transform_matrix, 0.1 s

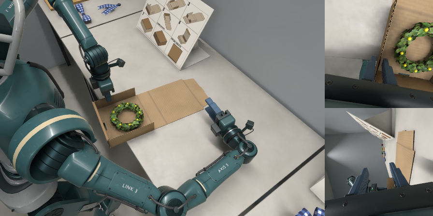R 535 -333 948, 33 94 0, 17 -6 -98, 50. L 316 3 905, 0 0 -100, -33 -94 0, 16. Base. Camera 44 -563 1616, 43 41 -80, 70 -72 1
right matrix: 0.929 0.170 0.329 0.535 -0.324 -0.058 0.944 -0.333 0.179 -0.984 0.002 0.948; gripper: 0.050
left matrix: 0.944 -0.331 -0.002 0.316 -0.331 -0.944 0.002 0.003 -0.002 -0.002 -1.000 0.905; gripper: 0.016
base: 0.000 0.000 0.000

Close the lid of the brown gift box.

right matrix: 0.929 0.170 0.328 0.534 -0.323 -0.058 0.945 -0.333 0.180 -0.984 0.001 0.948
left matrix: 0.944 -0.331 -0.001 0.317 -0.331 -0.944 0.002 0.003 -0.002 -0.002 -1.000 0.888; gripper: 0.015
